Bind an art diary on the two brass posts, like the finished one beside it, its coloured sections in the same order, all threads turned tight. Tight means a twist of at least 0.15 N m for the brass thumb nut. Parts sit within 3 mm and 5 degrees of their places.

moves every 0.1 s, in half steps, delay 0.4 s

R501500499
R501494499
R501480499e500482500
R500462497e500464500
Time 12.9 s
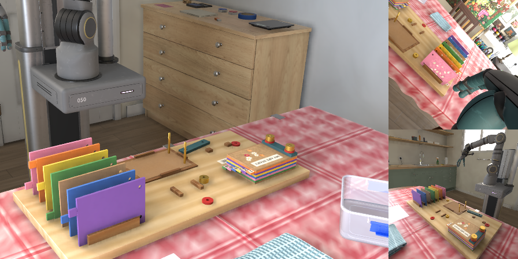C523 R376571554500600500559500419081t513490603i518589604m503590605e406509632

R500448497e500450500
R499444499e500446500
R500450500e500446500
R501466499e499458499
hold
R500496497
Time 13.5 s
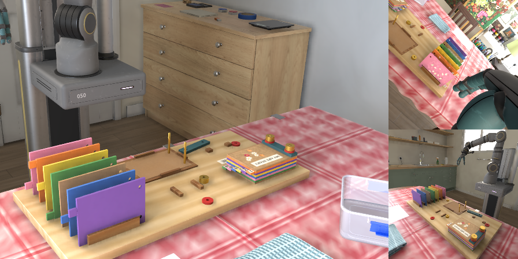C523 R376566553500600500559500419081t513490603i518589604m503590605e406504632

hold
hold
R501498499
B504501500
B513502500
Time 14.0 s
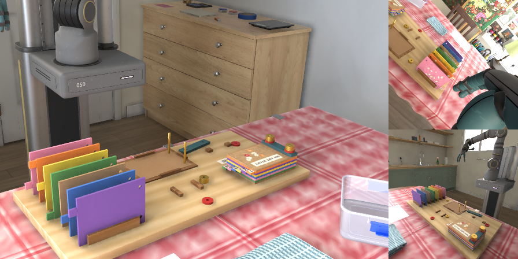C523 R376559553500600500559500419081t513490603i518589604m503590605e406497632

B527505500
B540507500
B550509500
B557510500
B562511500
B564512499
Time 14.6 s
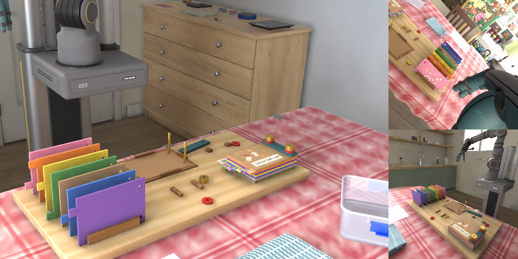C523 R379559550500600500559500419081t513490603i518589604m503590605e410497628

B562511499
B556510500
B548509500
B538507500
B526505500
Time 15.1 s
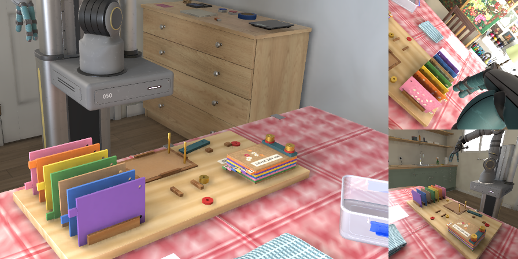C523 R402559529500600500559500419081t513490603i518589604m503590605e432497607

B512502500
hold
hold
hold
hold
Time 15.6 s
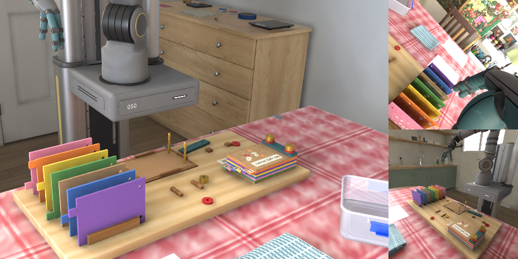C523 R419559512500600500559500419081t513490603i518589604m503590605e449497591

R499508482t500501501i500499501m500498500
R494518464t500507501i500493501m500493500
R494526449t500511501i500488501m500488500
R494528443t500514501i500490500m500488500
R494530443t500513500i500494499m500488500
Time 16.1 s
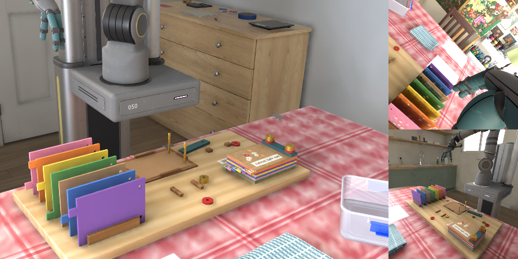C523 R419559512500600500559500419081t513490603i518589604m503590605e449497590

R495530445500498500500t500512500i500493499m500488500
R498532445t500512500i500490500m500488500
R502534446t500513500i500489500m500488500
R506536448t500511500i500489500m500488500
R511538449t500510500i500488500m500489500
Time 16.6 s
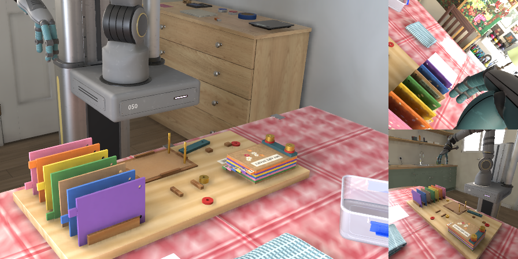C523 R418564503500600500559500419060t513504605i518576606m503576605e446497582

R517540454t500503500m500495500
R523540457t500503500i500494500m500496500
R530540464499498501500t500503499i500497499m500498499
R535540470t501514496i500491497m500494498
R536542475t500501500i500499500m500499500
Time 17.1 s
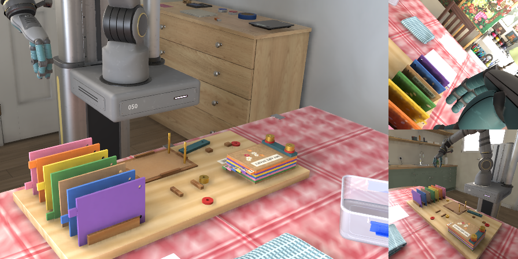C523 R418571492500600501560500420027t513520605i518561606m503558605e443498571

R538540476t501508497i500494498m500497499
R536538477t499495502i500503501m500502501
R535534479i500502501
R532534479500498500500
R531532477
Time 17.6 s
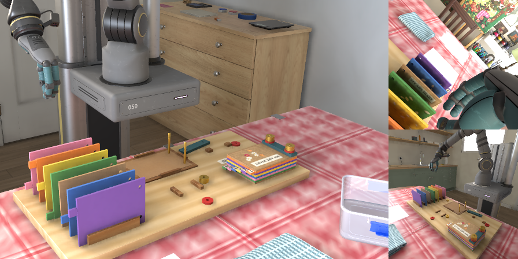C523 R424580485500600500560500420009t513530603i518551604m503552604e442500564

R528530477
R528530477
R529530479
R529532479
R526536478
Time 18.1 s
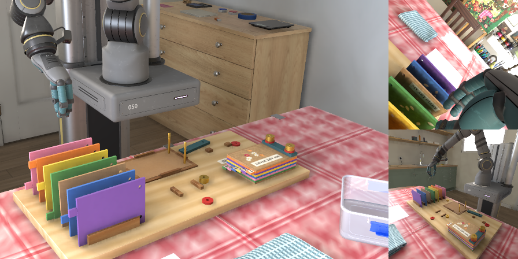C523 R431588480500600500561500421016t512525605i518553605m503554605e442502560

R525542480
R523552481500498500500
R520558484
R513560488
R507554493
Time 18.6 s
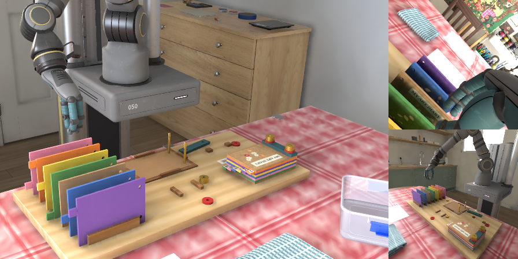C523 R437594475500600500561500421017t512525605i518554605m503554605e442504555

R503538497
hold
hold
hold
hold
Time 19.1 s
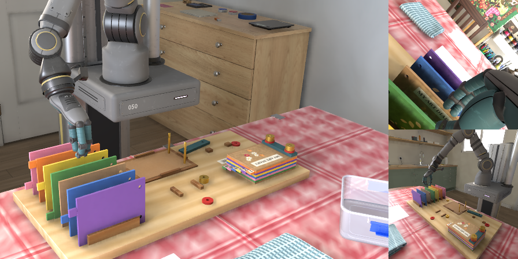C523 R440606472500600500562500421017t512525605i518554605m503554605e441509548

R500518503
R498534504499500499500
R498546504
R499544501
R500530500
hold
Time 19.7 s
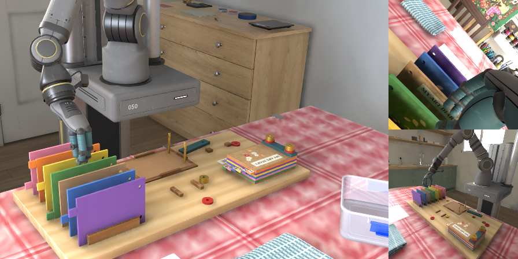C523 R441609472500600500562500421017t512525605i518554605m503554605e440510546

hold
R501500499
hold
hold
hold
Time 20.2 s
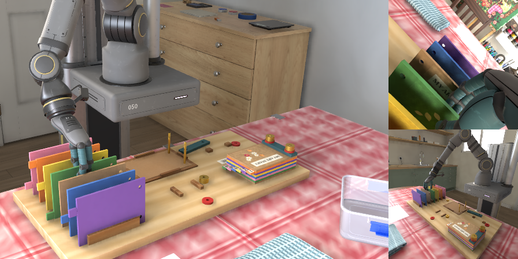C523 R440617473501600500562499421017t512525605i518553605m503554605e438513543

Rt500504500i500497500m500497500
Rt500507500i500494500m500495500
hold
Rt500506500i500494500m500495500
Rt500506500i500494500m500495500
Rt500506500i500494500m500495500
R500500500t500503499i500497499m500499500
Rt502515494i499490496m500496498
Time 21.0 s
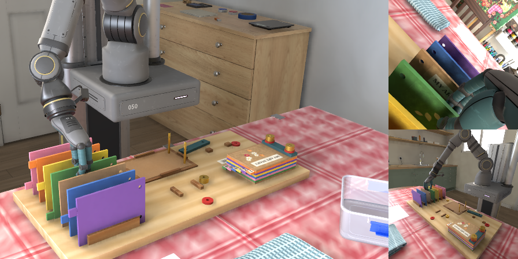C523 R440617473501600500562499421007t512530605i518549606m503550605e438513543

Rt504527486i498483491m501492495
Rt505535479i498477487m501489493
R500496500t505533480
R500476500t505533481i497477487m500489494
R503448500
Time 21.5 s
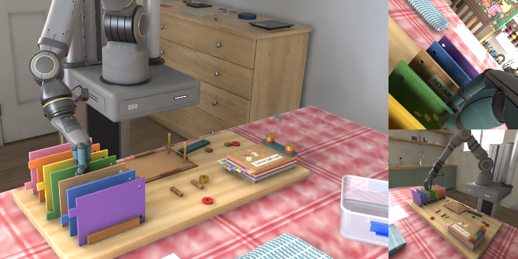C523 R440617473501600499562499421001t512532605i518546606m503546606e438513543

R511414506503500503500
R521386514505500506500
R540372523512500510500
R555372531523500517500
R569400540537500528500
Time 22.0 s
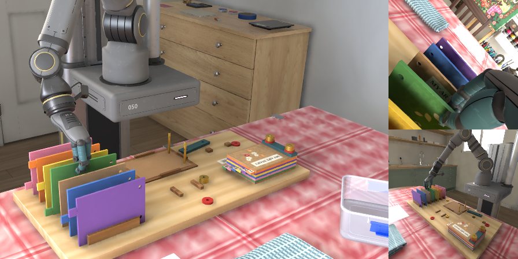C523 R440614473501600499562499421000t513534604i518545606m505546605e439511544

R575436545548502537500
R571480554555504545500
R566512556556504549500
R560532559557504550500
R558540560557504550500
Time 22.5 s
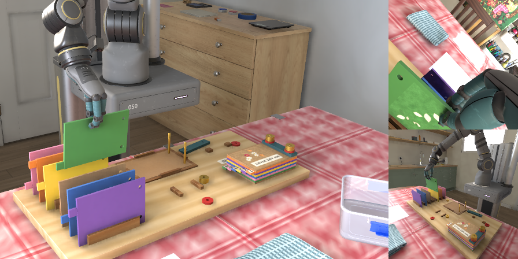C523 R449589478492599511562514422000t513534604i518545606m506546605e448502559

R557546562557504550500
R554554562557502550500
R554568562556502549500
R553584560556502549500
R547596557552502545500
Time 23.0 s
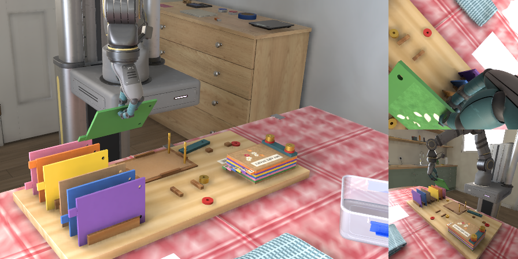C523 R462590492462579548547561437000t513534604i518545606m506546605e459504555

R540600550548502540500
R529588541537502531500
R521568532527502524500
R512540519515502513500
R505518509508500506500
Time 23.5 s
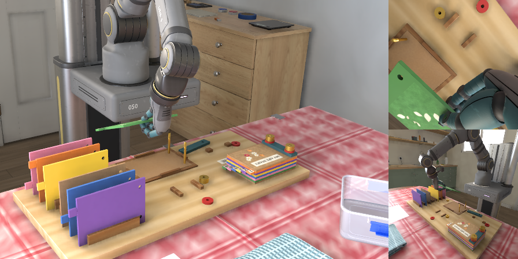C523 R472603505441535573517593469000t513534604i518545606m506546605e474520541

hold
hold
R500500500
hold
R504504504500502503500
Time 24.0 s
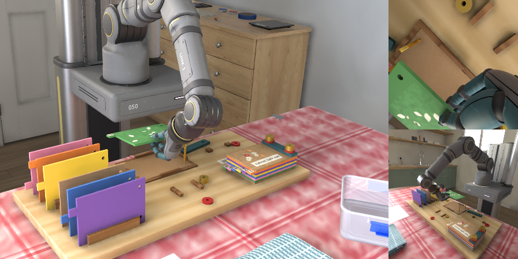C523 R477616511438511578501599487000t513534604i518545606m506546605e482535534

R514512515500502508500
R523520522501502513500
R529524525502502514500
R523520522502502511500
R515512513
R505504506500500503500
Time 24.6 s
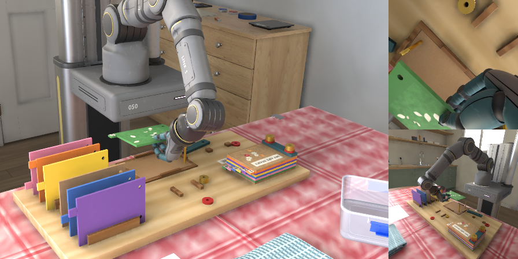C523 R478617513439509578498599488000t513534604i518545606m506546605e483536534

hold
hold
hold
hold
Rt506533481m499488494
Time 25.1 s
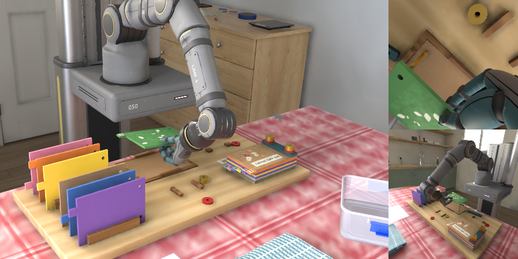C523 R482620516439504579492599489000t513534604i518545606m506546605e486540534

R497498500
hold
Rt506533480i498478488m497486492
R499500499
Rm498487493
Rm501492495
Ri498477488m503494497
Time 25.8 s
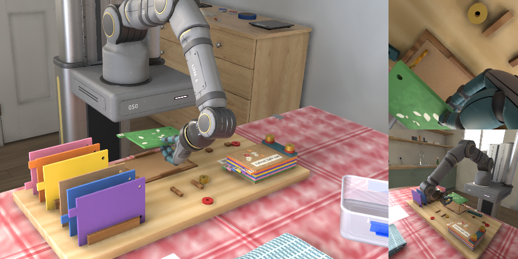C523 R482620516439504579492599488000t513534605i518545605m508546605e486540534

R500498500504502496500
R500496500506502492500t506533481i498476487m502491496
R500502500506502492500m501489494
R500508500
R500514500
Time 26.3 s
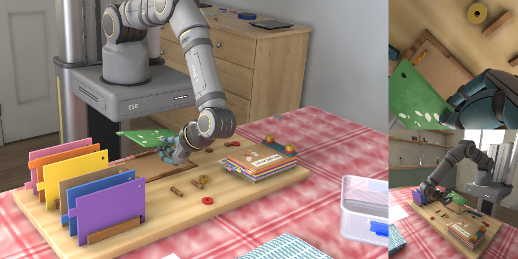C523 R482620516439504579492599488000t513535604i518546606m503546605e486540534

R500518500t505532481m500488493
R499522501497500500500
R499526501493500501500
R501530501489498502500i497477487m496485492
R501530501486498502500
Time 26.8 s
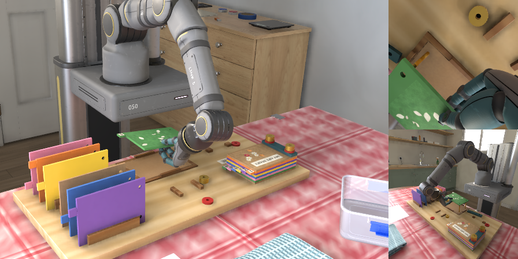C523 R482621516440504580496600491000t514535604i518546606m505546605e485541533

hold
R500510500t508532481i497480489m498484491
hold
hold
Rt511533481m499484491
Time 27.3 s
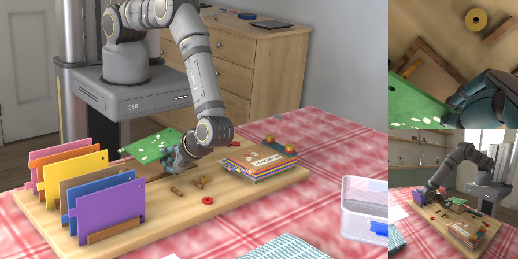C523 R482627517439509579495599485000t510534604i518543605m506548606e486543533

hold
R499494499501500501500
R499484499503500500500
R499474499507500499500
R497468500509502498500
R499466499510502499500
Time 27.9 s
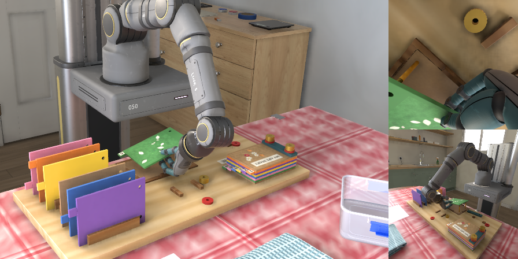C523 R482628517439510579495599484000t510534604i518543605m505548606e487543534

R499464499510502499500
R499472499t509533480m500487492
R499482499504500499500
Ri497478488m500490494
Rt506534480m502495498
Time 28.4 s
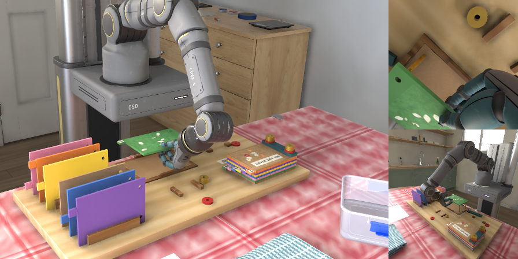C523 R482622516439506579496599489000t513534604i518544605m505546605e486541534

hold
hold
R499508499509500489500t504533481i497476487m502493496
R497516497516500479500
R496520498515500481500
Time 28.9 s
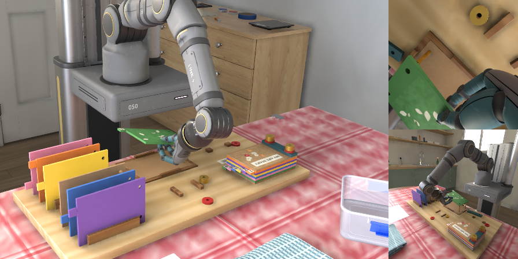C523 R482619516440504580496600492000t516534604i518546606m502544604e485540534

R496520498m501491495
R500522500497500497500
R500526500492500500500
R501528501487498501500t503532481m499490494
R501526501487498501500
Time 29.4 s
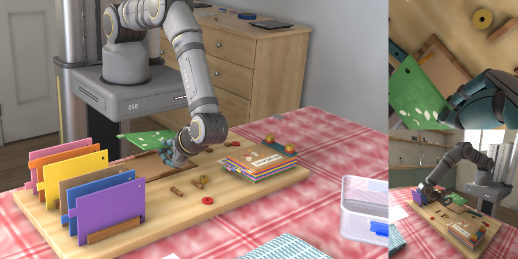C523 R481622516440504580505600499000t516534604i518546606m504545604e483542532

R501516501490498501500
Rm502494497
R499502499497500500500
hold
Rt503532481m501492496
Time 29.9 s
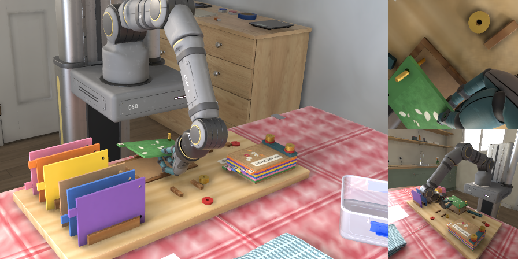C523 R482628516439509579505600493000t515534604i518546606m501544604e484543531

hold
Rt501517493i499487495m501496498
R500498500499500499500t501500500i500499500m501500500
R500498500497500497500t500499500i500501500m501501500
R500498500494500497500t500499500i499501500m500502500
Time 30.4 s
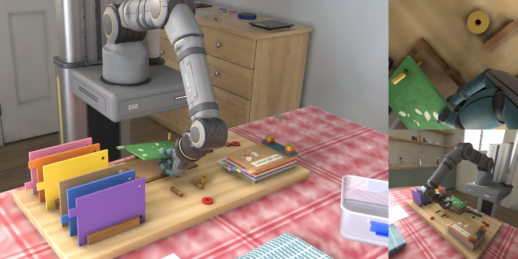C523 R481628516439511579505599491000t515534604i518546606m502545604e484543532

R500500500490500493500t500499499i499502499
R500500497483500488500t500498499i499502499m500503499
R500502492473498479500t499492499i500508499m500508500
R502502487460498471500t499493500i500506499
R501504486452498466500t499495500i500504500
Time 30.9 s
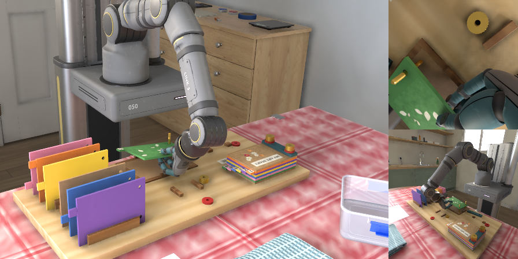C523 R482628516439513578507599489004t515532605i519548607m503547605e484542532

R501506486446498462500t499498500i499500500m501503500
R499510487445498461500m501501500
R499512490445498461500
R496510490445498461500m500499500
R495504488446498460500m500498500
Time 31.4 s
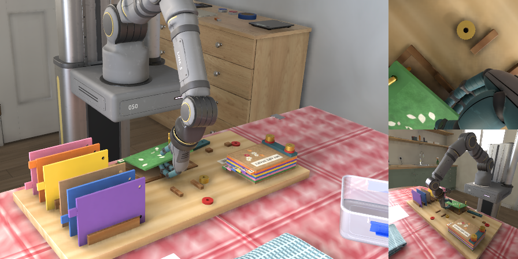C523 R482630514443542571524591465017t514525604i518555605m503555605e481530536

R487474480452498460500
R474428466461498460500
R452392457469500466500
R428378457476500474500
R407382464478500479500
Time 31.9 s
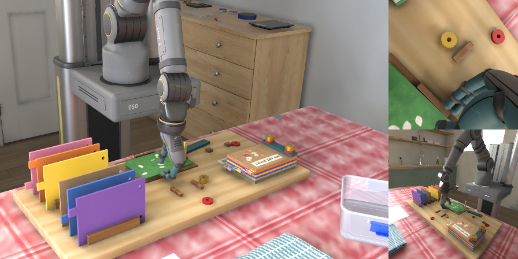C523 R482633511460580546547560436017t513525604i517554605m504555605e473515544

R391390470478500482500
R376408478475500482500
R363430487474500481500
R353456497473498479500
R346480504473498479500
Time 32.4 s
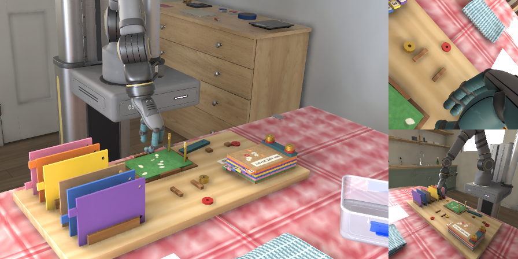C523 R470612503479594527558534426017t513525604i517554605m504554605e453502558

R356506500475500482500
R374530491479500486500
R407550482486500491500
R437564479
R464566482
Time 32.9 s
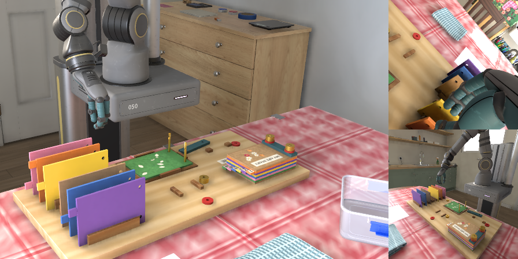C523 R441601501494599508561510421017t513525604i517554605m504554605e445498570

R483562488
R495546494
R500526497
hold
hold
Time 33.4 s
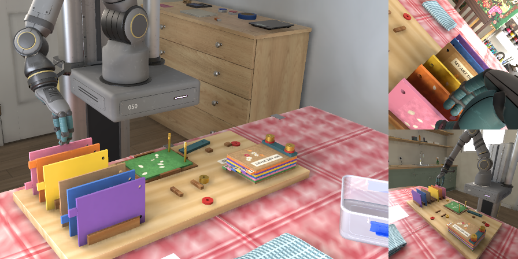C523 R425612497500600500561500421017t513525604i517554605m504554605e432504560

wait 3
R503500500
hold
hold
R501500499
hold
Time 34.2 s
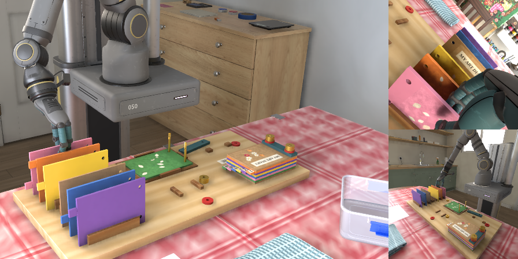C523 R424616497500600500561500421017t513525604i517554605m504554605e429507557

hold
Rt500503500i500495500m500496500
hold
Ri500495500m500496500
Rt499503500i500495500m500496500
Rt499503500i500495500m500496500
Ri500494500m500496500
Rt500503500m500496500
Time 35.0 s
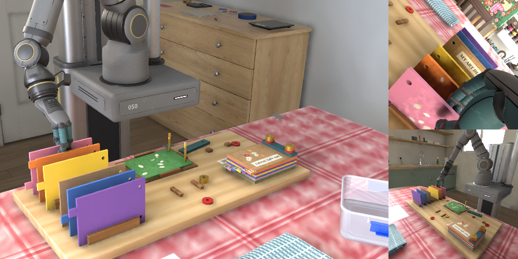C523 R425616497500600500561500421012t513526604i517551605m504552605e429507556

Rt500500501i500499499m500496500
Rt500499500m500496500
Rt501512496i499490496m500498498
Rt503525489i498482492m500494496
Rt505533482i498476488m500491494
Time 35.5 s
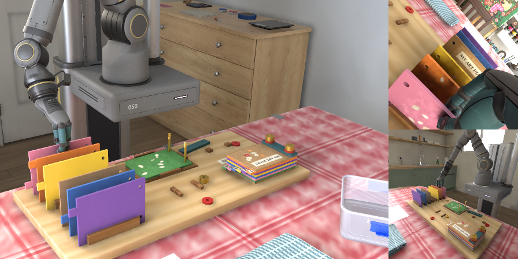C523 R425616497500600500561500421004t512529604i518545606m504546605e429507556

R501486499
R503460500m501491495
R511426506501500501500i497477487
R525392518505498506500
R547380530518498513500
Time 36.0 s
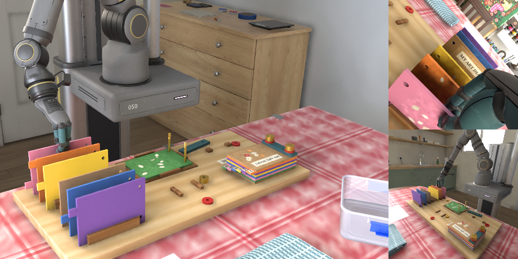C523 R425616497500600500561500421000t513531604i518543605m503544604e429507556

R571384541533498524500
R589416540547500536500
R599458531555502545500
R603496517559504552500
R606522509560504553500
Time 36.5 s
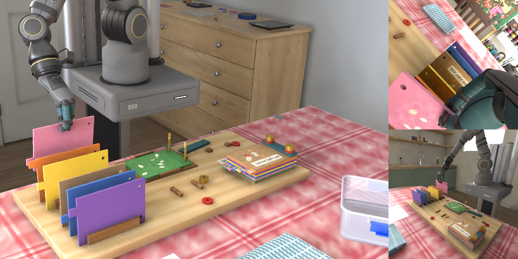C523 R428601499497600503562504421000t513532604i518543606m505544605e439500567

R606534506560504553500
R606540506557504553500
R603550508557504553500
R600564511557504553500
R593580515557504553500
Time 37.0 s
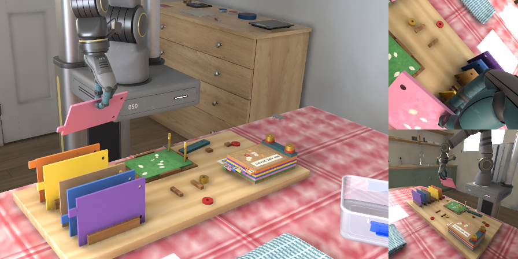C523 R447592507468586540553551432000t513532604i518543606m505544605e448498571

R584592518555504550500
R569592518548502543500
R550578516538502533500
R532554514525500521500
R515528508514500512500
